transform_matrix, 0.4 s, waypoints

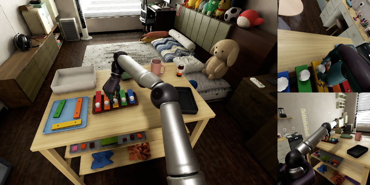R 580 261 67, 0 0 -100, -85 52 0, 10, tips 15 29 124, 15 62 125, 7 45 62, -10 42 56, -22 41 51. Camera 27 151 613, 75 -4 -67, -5 -100 0
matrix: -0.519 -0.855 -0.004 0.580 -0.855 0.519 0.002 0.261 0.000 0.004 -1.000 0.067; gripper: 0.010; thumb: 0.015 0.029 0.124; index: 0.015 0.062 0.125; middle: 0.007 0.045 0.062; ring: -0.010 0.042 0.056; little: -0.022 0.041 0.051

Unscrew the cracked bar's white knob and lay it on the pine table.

matrix: -0.855 -0.518 0.003 0.581 -0.518 0.855 0.000 0.260 -0.003 -0.002 -1.000 0.068; gripper: 0.016; thumb: 0.015 0.024 0.123; index: 0.015 0.065 0.125; ring: -0.011 0.043 0.056; little: -0.021 0.041 0.052
